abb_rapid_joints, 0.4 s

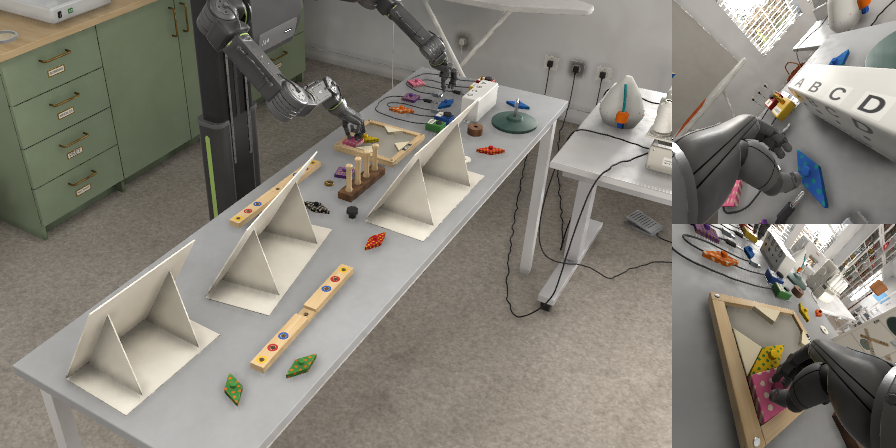R joints 52 6 -110 100 10 -68 82, 324 128 45, 0 0 -100, 81 58 0, 8, tips 13 28 105, 20 48 106, 5 49 106, -9 34 51, -18 34 46. L joints 45 69 -76 74 39 -63 108, 450 585 75, 0 0 -100, -17 -99 0, 27, tips 12 -20 105, 20 -59 105, 5 -59 106, -8 -33 56, -18 -32 50. Torso joints 843. Base. Camera 1511 -1820 1249, -45 69 -56, 84 54 -1
T_ROB_R: MoveAbsJ [52.2,5.9,-110.2,99.9,9.9,-68.0,82.3], vmax, fine, tool0;
T_ROB_R: g_MoveTo 7.8;
T_ROB_R: Set_thumb [13.0,28.0,104.9];
T_ROB_R: Set_index [20.4,47.6,105.6];
T_ROB_R: Set_middle [5.3,49.1,105.5];
T_ROB_R: Set_ring [-8.8,34.1,51.1];
T_ROB_R: Set_little [-18.1,33.9,46.3];
T_ROB_L: MoveAbsJ [44.7,68.8,-76.2,74.3,39.2,-63.0,107.6], vmax, fine, tool0;
T_ROB_L: g_MoveTo 26.9;
T_ROB_L: Set_thumb [12.4,-19.5,104.6];
T_ROB_L: Set_index [19.5,-59.0,105.2];
T_ROB_L: Set_middle [5.0,-59.1,105.6];
T_ROB_L: Set_ring [-8.2,-33.5,55.7];
T_ROB_L: Set_little [-17.8,-32.5,50.2];
Set_torso [843.0];
Set_base [0.0,0.0,0.0];

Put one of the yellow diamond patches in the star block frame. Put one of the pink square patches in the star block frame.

T_ROB_R: MoveAbsJ [51.5,5.7,-110.5,98.7,9.2,-67.2,82.4], vmax, fine, tool0;
T_ROB_R: g_MoveTo 11.1;
T_ROB_R: Set_thumb [12.8,25.8,104.9];
T_ROB_R: Set_index [20.4,49.6,105.8];
T_ROB_R: Set_middle [5.3,50.2,105.5];
T_ROB_R: Set_ring [-8.9,34.3,50.8];
T_ROB_R: Set_little [-17.7,33.9,46.3];
T_ROB_L: Set_thumb [12.5,-19.5,104.6];
T_ROB_L: Set_index [19.5,-59.0,105.9];
T_ROB_L: Set_middle [5.0,-59.2,105.6];
T_ROB_L: Set_little [-17.6,-32.4,50.1];
Set_base [0.0,-0.2,0.0];
